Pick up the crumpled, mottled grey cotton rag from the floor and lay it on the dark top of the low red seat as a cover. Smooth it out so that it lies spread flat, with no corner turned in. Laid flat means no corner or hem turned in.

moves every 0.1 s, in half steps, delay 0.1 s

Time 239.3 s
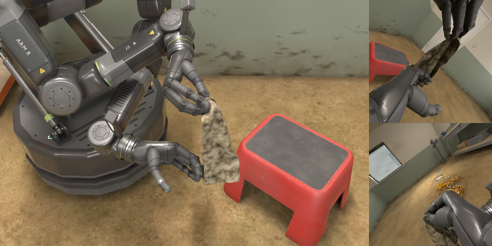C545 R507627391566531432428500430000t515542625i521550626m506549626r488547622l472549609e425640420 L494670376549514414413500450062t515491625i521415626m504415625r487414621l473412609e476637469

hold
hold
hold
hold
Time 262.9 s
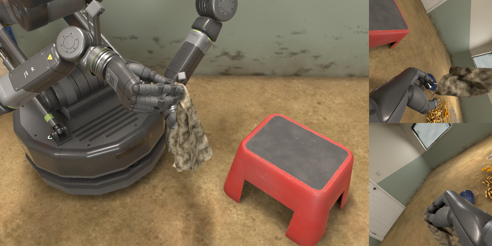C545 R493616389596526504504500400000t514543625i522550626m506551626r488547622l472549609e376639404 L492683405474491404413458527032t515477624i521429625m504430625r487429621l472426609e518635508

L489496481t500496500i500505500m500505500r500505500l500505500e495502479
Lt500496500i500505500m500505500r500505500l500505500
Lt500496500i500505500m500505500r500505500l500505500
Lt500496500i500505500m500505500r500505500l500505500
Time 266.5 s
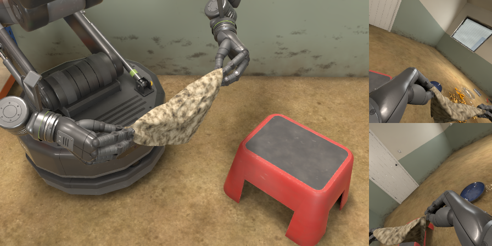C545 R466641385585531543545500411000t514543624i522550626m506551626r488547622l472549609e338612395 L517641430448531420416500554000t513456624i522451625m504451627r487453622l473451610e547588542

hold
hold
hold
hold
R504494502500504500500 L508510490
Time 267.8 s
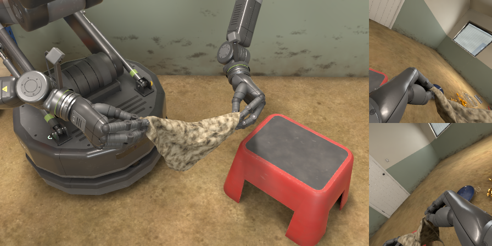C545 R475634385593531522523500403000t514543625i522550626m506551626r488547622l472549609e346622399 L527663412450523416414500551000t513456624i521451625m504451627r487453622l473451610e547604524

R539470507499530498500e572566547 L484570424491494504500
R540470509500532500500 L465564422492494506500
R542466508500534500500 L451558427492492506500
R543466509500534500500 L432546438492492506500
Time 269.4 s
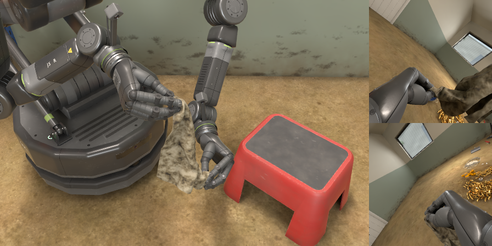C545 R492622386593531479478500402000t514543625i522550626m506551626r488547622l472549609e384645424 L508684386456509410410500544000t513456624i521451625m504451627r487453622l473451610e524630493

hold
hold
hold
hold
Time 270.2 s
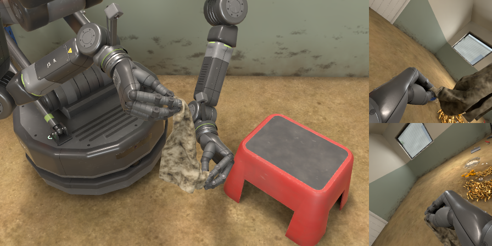C545 R492622386593531479478500402000t514543625i522550626m506551626r488547622l472549609e384645424 L508684386456509410410500544000t513456624i521451625m504451627r487453622l473451610e524630493

hold
hold
hold
hold
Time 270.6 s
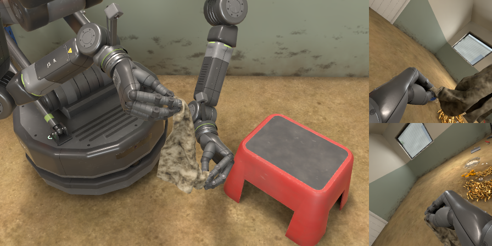C545 R492622386593531479478500402000t514543625i522550626m506551626r488547622l472549609e384645424 L508684386456509410410500544000t513456624i521451625m504451627r487453622l473451610e524630493

hold
hold
hold
hold
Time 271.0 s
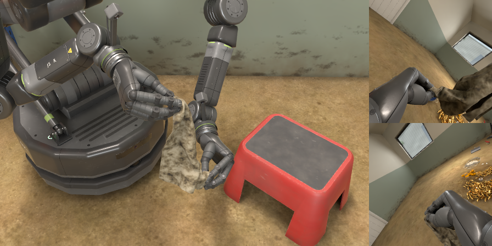C545 R492622386593531479478500402000t514543625i522550626m506551626r488547622l472549609e384645424 L508684386456509410410500544000t513456624i521451625m504451627r487453622l473451610e524630493

hold
hold
hold
hold
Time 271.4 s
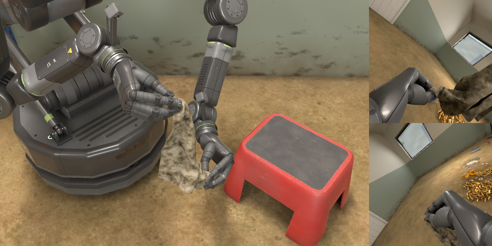C545 R492622386593531479478500402000t514543625i522550626m506551626r488547622l472549609e384645424 L508684386456509410410500544000t513456624i521451625m504451627r487453622l473451610e524630493

hold
hold
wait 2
Lt507469483i498517492m501508494r500495501l498495501
Lt504495496i499497499m500492498r499485501l497485501
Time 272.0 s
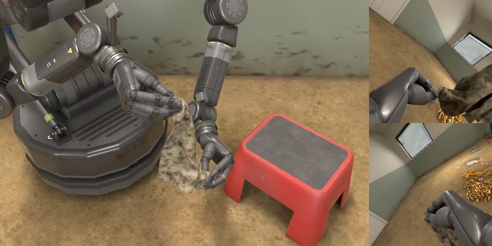C545 R492622386593531479478500402000t514543625i522550626m506551626r488547622l472549609e384645424 L508684386456509410410500544000t513456624i521451625m504451627r487453622l473451610e524630493

Lt502520501i500481501m500478499r499477501l498476500
Lt503526501i500477501m501482499r500482500l500481500
Lt503528501i500478499m501484499r501492499l501489499
Lt501512500i500489499m500492500r501493499l502493499
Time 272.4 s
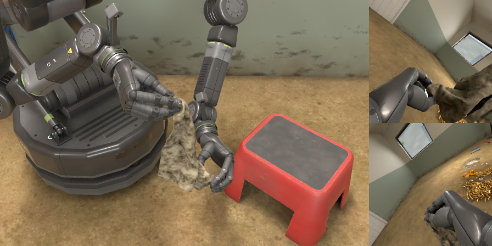C545 R492622386593531479478500402000t514543625i522550626m506551626r488547622l472549609e384645424 L508684386456509410410500544029t515475624i521432626m504431625r487431623l470428610e524630493

Lt500502500i500496499
Lm500499500
Li500501500
hold
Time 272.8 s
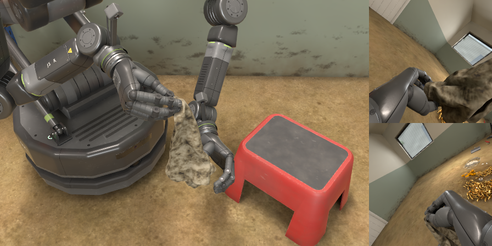C545 R492622386593531479478500402000t514543625i522550626m506551626r488547622l472549609e384645424 L508684386456508410410500544041t515481624i521425625m504426625r487425622l472423609e524630493

hold
hold
L506496513
L513494530
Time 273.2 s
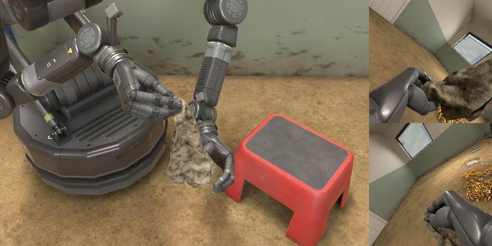C545 R492622386593531479478500402000t514543625i522550626m506551626r488547622l472549609e384645424 L508684386456508410410500544040t515481624i521426625m504426625r487425622l472423609e524630493

L521492548
L526490558
L521482566502502499500
L510472566
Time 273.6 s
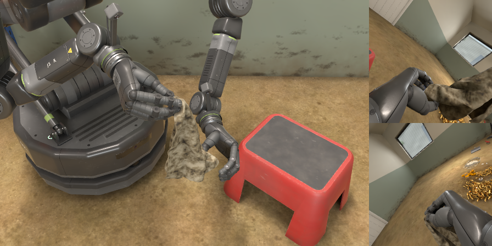C545 R492622386593531479478500402000t514543625i522550626m506551626r488547622l472549609e384645424 L512682396457509410410500544040t515481624i521426625m504426625r487425622l472423609e528628500

L496462561502504499500e536468555
L487456558503506498500
L480452553503508498500
L479452554503508498500
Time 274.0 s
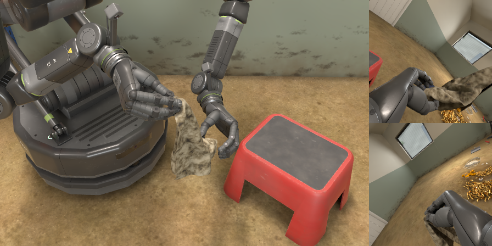C545 R492622386593531479478500402000t514543625i522550626m506551626r488547622l472549609e384645424 L511675408454512412411500546040t515481624i521426625m504426625r487425622l472423609e535622512

L480458545502506499500
L485466537502504499500
L490480521
L494490509
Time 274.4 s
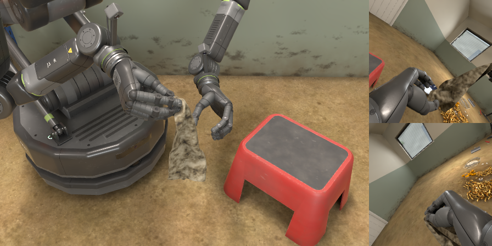C545 R492622386593531479478500402000t514543625i522550626m506551626r488547622l472549609e384645424 L508668417451514414413500549040t515481624i521426625m504426625r487425622l472423609e539617521

hold
hold
hold
hold
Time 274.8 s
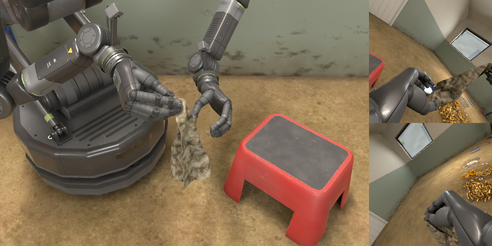C545 R492622386593531479478500402000t514543625i522550626m506551626r488547622l472549609e384645424 L507667417451513414413500550040t515481624i521426625m504426625r487425622l472423609e539616523

hold
hold
hold
hold
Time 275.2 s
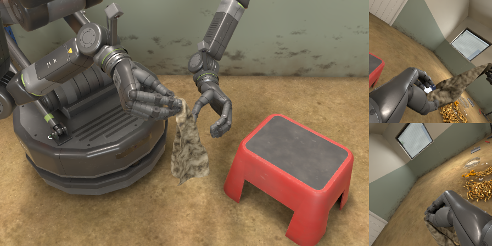C545 R492622386593531479478500402000t514543625i522550626m506551626r488547622l472549609e384645424 L507667417451513414413500550040t515481624i521426625m504426625r487425622l472423609e539616523

hold
hold
hold
hold
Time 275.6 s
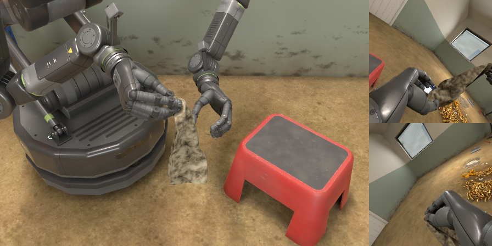C545 R492622386593531479478500402000t514543625i522550626m506551626r488547622l472549609e384645424 L507667417451513414413500550040t515481624i521426625m504426625r487425622l472423609e539616523

hold
hold
hold
hold
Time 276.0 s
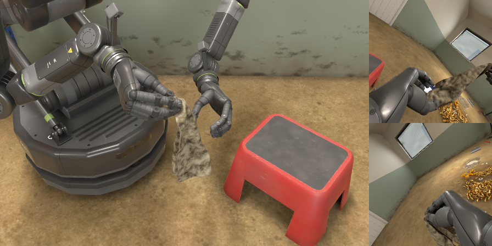C545 R492622386593531479478500402000t514543625i522550626m506551626r488547622l472549609e384645424 L507667417451513414413500550040t515481624i521426625m504426625r487425622l472423609e539616523

hold
hold
hold
hold
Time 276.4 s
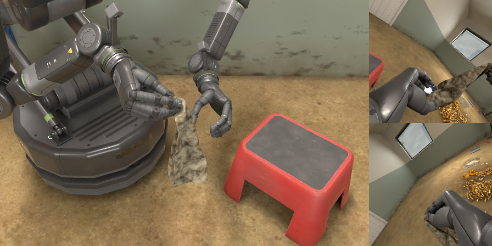C545 R492622386593531479478500402000t514543625i522550626m506551626r488547622l472549609e384645424 L507667417451513414413500550040t515481624i521426625m504426625r487425622l472423609e539616523

hold
hold
hold
hold
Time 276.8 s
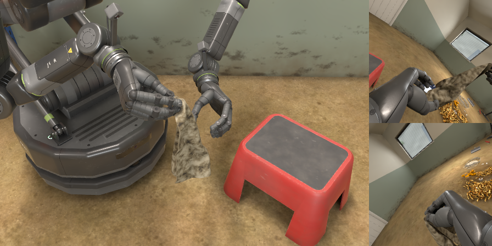C545 R492622386593531479478500402000t514543625i522550626m506551626r488547622l472549609e384645424 L507667417451513414413500550040t515481624i521426625m504426625r487425622l472423609e539616523

hold
hold
hold
hold
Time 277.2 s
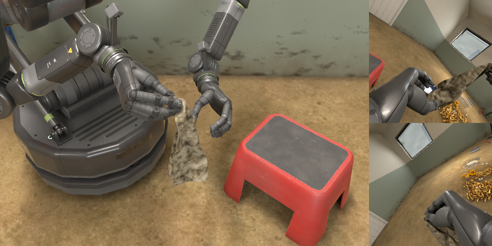C545 R492622386593531479478500402000t514543625i522550626m506551626r488547622l472549609e384645424 L507667417451513414413500550040t515481624i521426625m504426625r487425622l472423609e539616523

hold
hold
hold
hold
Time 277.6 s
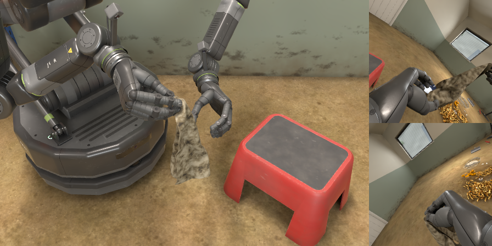C545 R492622386593531479478500402000t514543625i522550626m506551626r488547622l472549609e384645424 L507667417451513414413500550040t515481624i521426625m504426625r487425622l472423609e539616523

hold
hold
hold
hold
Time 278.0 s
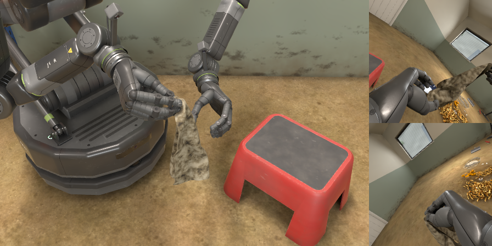C545 R492622386593531479478500402000t514543625i522550626m506551626r488547622l472549609e384645424 L507667417451513414413500550040t515481624i521426625m504426625r487425622l472423609e539616523

hold
hold
hold
hold
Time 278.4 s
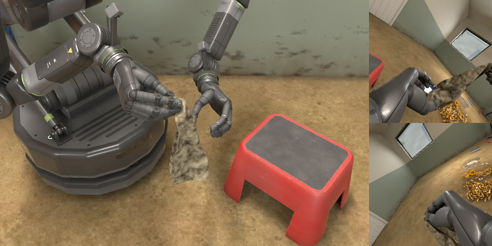C545 R492622386593531479478500402000t514543625i522550626m506551626r488547622l472549609e384645424 L507667417451513414413500550040t515481624i521426625m504426625r487425622l472423609e539616523

hold
hold
hold
hold
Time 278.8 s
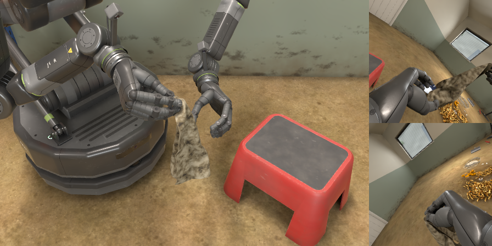C545 R492622386593531479478500402000t514543625i522550626m506551626r488547622l472549609e384645424 L507667417451513414413500550040t515481624i521426625m504426625r487425622l472423609e539616523

hold
hold
hold
hold
